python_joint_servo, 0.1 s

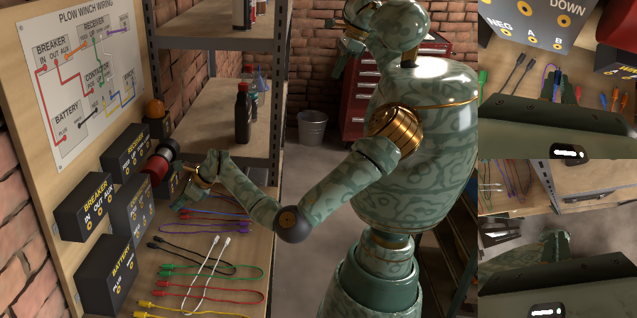R joints 131 36 -66 136 -98 118 -133, 263 -104 418, 32 12 -94, 35 -94 0, 6. L joints 43 36 -35 90 46 -89 73, 623 334 88, 62 19 -76, 29 -96 0, 14. Torso joints 355. Base. Camera 64 1118 794, 35 -79 -50, -92 -40 0
right.servo_j([2.287, 0.631, -1.160, 2.366, -1.716, 2.056, -2.324])
right.gripper.move(0.006)
left.servo_j([0.756, 0.632, -0.619, 1.579, 0.804, -1.556, 1.272])
left.gripper.move(0.014)
torso.move(0.355)
base.move(0.000, 0.000, 0.000)

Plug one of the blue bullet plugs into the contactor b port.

right.gripper.move(0.008)
left.servo_j([0.798, 0.632, -0.628, 1.443, 0.805, -1.416, 1.130])
left.gripper.move(0.000)
